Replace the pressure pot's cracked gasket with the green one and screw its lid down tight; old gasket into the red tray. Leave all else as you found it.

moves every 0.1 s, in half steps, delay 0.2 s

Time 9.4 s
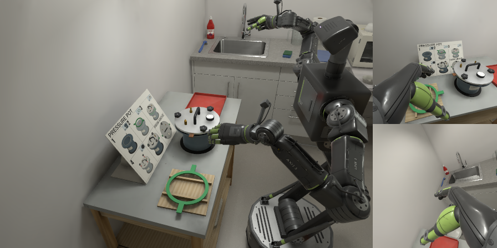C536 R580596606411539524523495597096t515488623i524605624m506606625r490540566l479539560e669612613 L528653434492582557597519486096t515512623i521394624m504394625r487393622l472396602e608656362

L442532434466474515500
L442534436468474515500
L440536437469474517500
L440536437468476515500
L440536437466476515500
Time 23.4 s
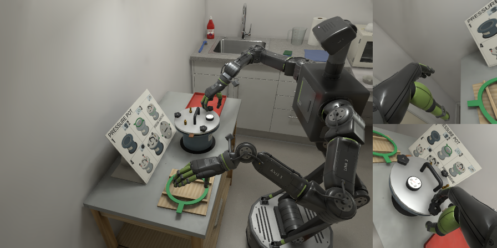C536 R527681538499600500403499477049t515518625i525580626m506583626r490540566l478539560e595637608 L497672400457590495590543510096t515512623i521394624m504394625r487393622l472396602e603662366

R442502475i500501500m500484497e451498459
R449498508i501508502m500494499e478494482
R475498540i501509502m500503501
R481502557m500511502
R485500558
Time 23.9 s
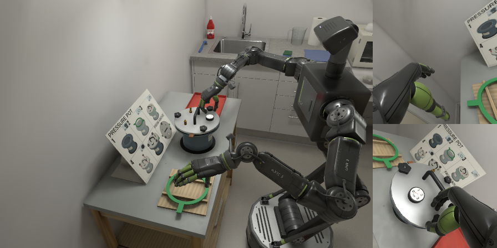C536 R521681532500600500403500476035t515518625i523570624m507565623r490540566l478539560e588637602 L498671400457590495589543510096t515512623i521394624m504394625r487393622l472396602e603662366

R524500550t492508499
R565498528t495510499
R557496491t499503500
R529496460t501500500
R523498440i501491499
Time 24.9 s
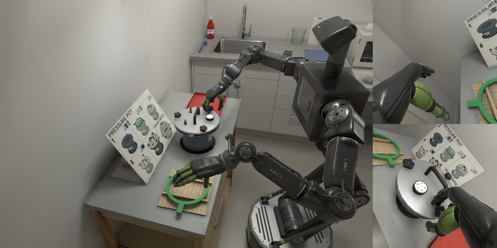C536 R526681532500600500403500476044t515518624i524574625m506579625r490540566l478539560e591637604 L497672400457590495590543510096t515512623i521394624m504394625r487393622l472396602e603662366

R477504558m500509501
R483502557m500504500 L499498504
R524500548t493509500
R567496527t496510499
R560496492t499503500m500499500
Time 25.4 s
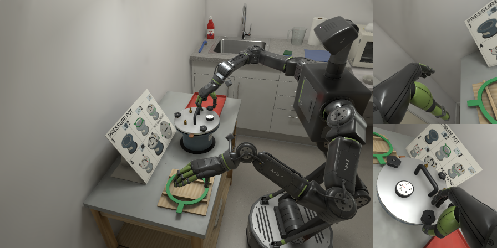C536 R518681540501600500403501476051t517510625i524576625m507577625r490540566l478539560e592637605 L497672400457590495590543510096t515512623i521394624m504394625r487393622l472396602e603662367

R529496460t501500500
R523498440i501491500
R522498438t501499500i501487500m500499500e467494476
R486500450i499488500m501491499e456494466
R443500473i500497500m501488499e451500459
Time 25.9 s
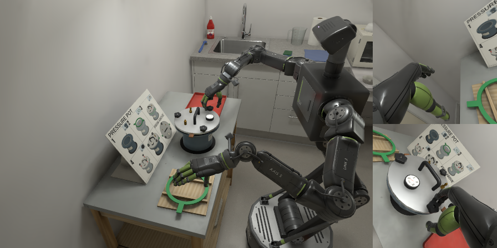C536 R527681538499600500403499477051t515518624i524584625m505584626r490540566l478539560e595638608 L497672401457590495590543510096t515512623i521394624m504394625r487393622l472396602e603662366

R449500510i500501500m500496499e478502482
R476500544i500503500m500502500
R479504557m500509501
R485502556m500503501
R524500546t493509500
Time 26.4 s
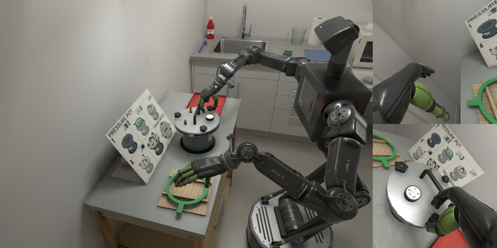C536 R520681535500600500403500476044t519515624i524575625m506573625r490540566l478539560e589637603 L498671400457590495589543510096t515512623i521394624m504394625r487393622l472396602e603662367

R566496532t496510500
R558496517t499503500
R527496505t501500500
Rt501498500
Ri501491500
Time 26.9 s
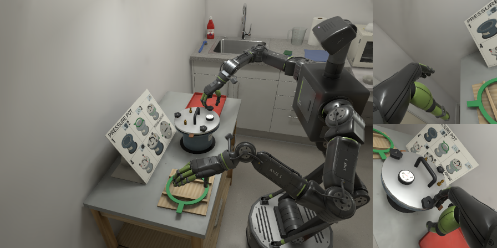C536 R526681545499600500403499477045t514519624i524582626m506576626r490540566l478539560e599638611 L497672400457590495590543510096t515512623i521394624m504394625r487393622l472396602e603662366

R504498491i501489499
R507498472i501488499
R510498449i501488499
R521498434i502487499e465496477
R524500436i502482498e467494476
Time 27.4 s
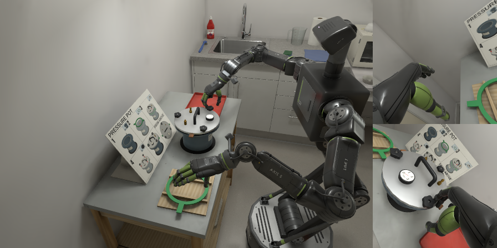C536 R526681544500600500402500478047t514517624i522582626m506576626r490540566l478539560e598638610 L497672400457590495590543510096t515512623i521394624m504394625r487393622l472396602e603662366

R488500449i499483498m501492499e456498466
R443500473i499497499m501488498e451502459
R447500511i500506501m500496499e478502482
R476502542i500509502m500500499e513502512
R479506559i500507501m499509502e522502520
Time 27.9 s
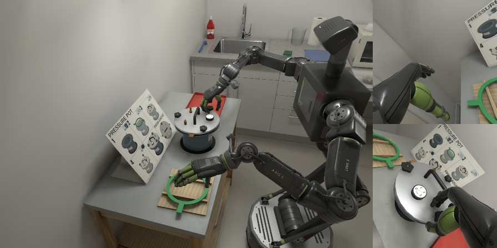C536 R523681531500600500403500476039t514517624i524567624m506576625r490540566l478539560e588637602 L498671399457590495589544510096t515512623i521394624m504394625r487393622l472396602e603662366

R485502558
R524500548t494509500
R566496525t497509499
R559494490t500503499
R529496460t501500500m501499500
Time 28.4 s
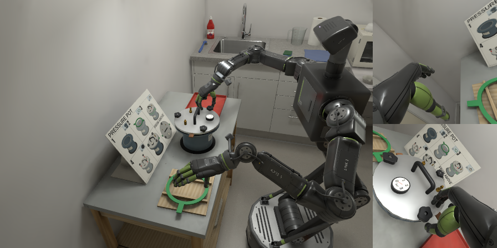C536 R522681544500600500403500476045t514517625i524576625m506577626r490540566l478539560e597637609 L497672400457590495590543510096t515512623i521394624m504394625r487393622l472396602e603662367

R521498441i501491500
R520498439i501486499
R484500452i499488499m501491498e456498466
R442500475i500497500m500489498e451496461
R447498513i500502501m500497499
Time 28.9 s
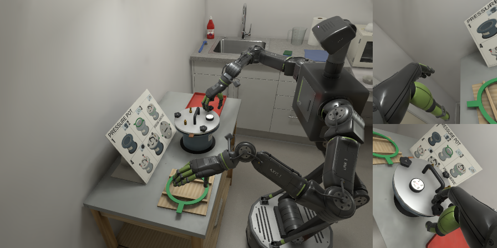C536 R528681534500600500403500477048t515518625i524577625m507584627r490540566l478539560e593637606 L497672400457590495590543510096t515512623i521394624m504394625r487393622l472396602e603662366

R476500544m500502501
R479504559i500503500m499510502
R484502554m499504501
R525498544t497509499m500501500
R570496523t499507499
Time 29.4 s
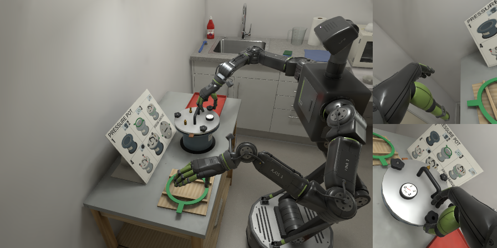C536 R519681538500600500403500476051t517510625i524576626m507575626r490540566l478539560e591637604 L498672400457590495590543510096t515512623i521394624m504394625r487393622l472396602e603662367

R561496490t500502500
R529498460t500499500i500499500
R521500443i500490500e467494478
R522502449i500487499e473492479
R498502482i499490499m501489498
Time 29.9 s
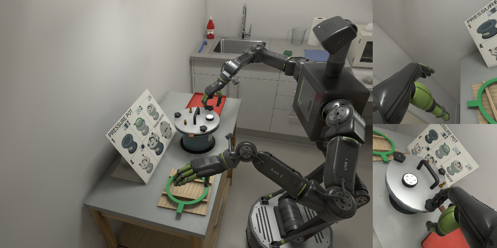C536 R527680539499600500403499477050t515518624i524584626m506582626r490540566l478539560e595637607 L497671400457590495590543510096t515512623i521394624m504394625r487393622l472396602e603662366

R469500520i500498500m500488498
R469500529i500502500m499491498
Rm499493498
Ri500502500m499496499
Rm500501500
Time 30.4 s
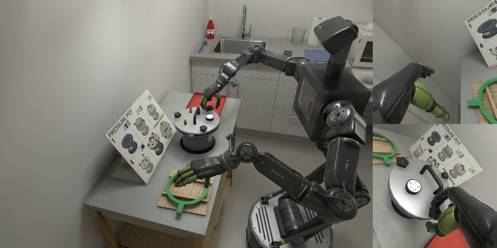C536 R524681537500600500403500476042t515517624i524574625m507575625r490540566l478539560e593637606 L498671400457590495589543510096t515512623i521394624m504394625r487393622l472396602e603662366

Rm500503501
Rm500504501
R502496500
hold
R502498500
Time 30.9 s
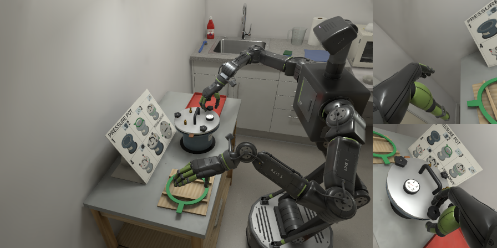C536 R524681537500600500403500476043t515517624i524576625m506575625r490540566l478539560e593637606 L498672400457590495590543510096t515512623i521394624m504394625r487393622l472396602e603662366

hold
R502498500
hold
R502498502500508500500t500512500i500489500m500489500
R500496502500524500500
R500496502500526500500t500502500i500498500m500498500
R502498502500514500500t501503499i499501499m500500499r500500499l501500499
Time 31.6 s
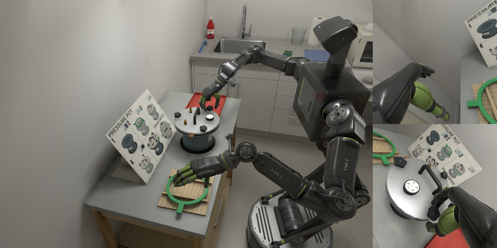C536 R523681537500600500402500479040t515519624i524574625m506574625r490540566l478539560e592637605 L497672400457590495590543510096t515512623i521394624m504394625r487393622l472396602e603662366

Rt503511497i499499499m500498498r500500497l501500497
Rt502516496i499494499m500494498
R502496502500490502500r500500497
R500494502500472502500t500510498r500500497l501501497
R500492500500460500500
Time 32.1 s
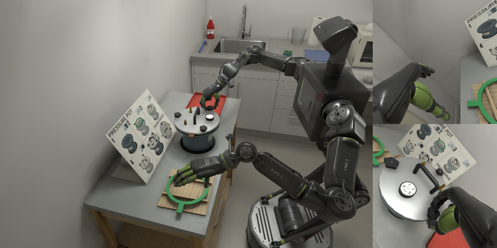C536 R523681537500600500401500490030t515525624i523570625m506571625r490540563l479539557e591637605 L498672400457590495590543510096t515512623i521394624m504394625r487393622l472396602e603662366

R502490500500458500500t499512498i500493499m500494499r500500497
R502490500498456500500t498514497r500501497l500500498
R502490500498456500500t498515496i499493498m500493498l500500498
R502492500500466500500r500501497l500500498
R502496502500484500500t499517496i499493499m500490497l500501498
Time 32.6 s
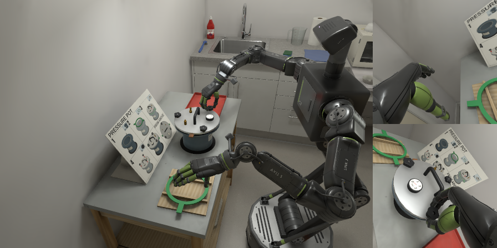C536 R523680537500600500409500458029t517525624i524568625m506570625r490541560l479540554e594638607 L497672400457590495590543510096t515512623i521394624m504394625r487393622l472396602e603662366

Rt499514496i500495499m500491497r500501498e498494500
Rt499512498i500496500m500492498
Rr500501499l500501499
Rt499512497i499496499r499501499
Rl500501500
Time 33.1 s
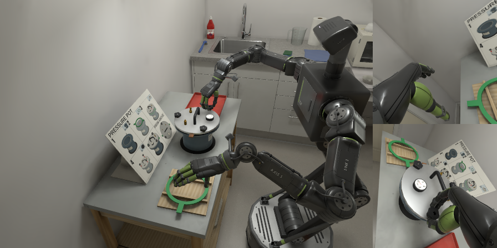C536 R523679537500600500417500444028t515525624i524567625m506570625r490542556l478541551e594637607 L497672400457590495590543510096t515512623i521394624m504394625r487393622l472396602e603662366

R502500502
R503502504
hold
hold
hold
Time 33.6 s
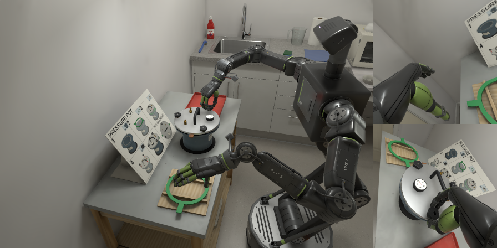C536 R523679537500600500417500444028t515525624i524567625m506570626r489543556l478542551e595637607 L497672400457590495590543510096t515512623i521394624m504394625r487393622l472396602e603662366

R500476502500502500500
R506458507500508500500
R527472525500522500500t499514497i499495499m500491497
R549502543500536500500t499512497i500496499m500492497
R559528549500544500500t500513497m500491497
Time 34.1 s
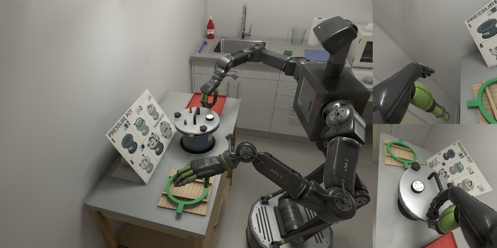C536 R524675538500600500415500447028t514525624i524567625m506570626r489543556l478542551e595636607 L497672400457590495590543510096t515512623i521394624m504394625r487393622l472396602e603662366

R554548544500544500500t500515497i499495499
R532570528500544500500t501516496i499494499m500490497
R515588513500546500500t501517495i499494498m500489496
R504594501500544500500t500514497i499495499m500491497e477532486
R504594499502544500500t500516496m500490497e467534480
